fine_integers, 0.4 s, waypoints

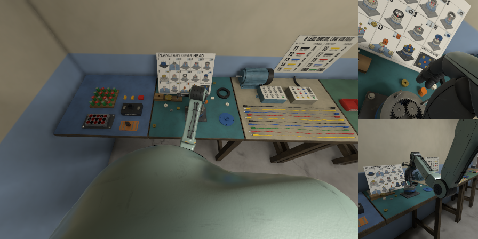R 566 -308 1012, 0 0 -100, 76 -64 0, 109, tips 20 -7 149, 31 119 150, 8 122 150, -13 48 79. Base. Camera 93 -23 1712, 48 -17 -86, -33 -94 0
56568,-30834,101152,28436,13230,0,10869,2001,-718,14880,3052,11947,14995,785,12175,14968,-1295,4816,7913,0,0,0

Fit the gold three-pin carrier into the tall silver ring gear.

63311,-26142,101396,27456,15153,-22,7732,1988,1017,14866,3046,10263,14972,780,10509,14966,-1293,4816,7923,-1,1,0
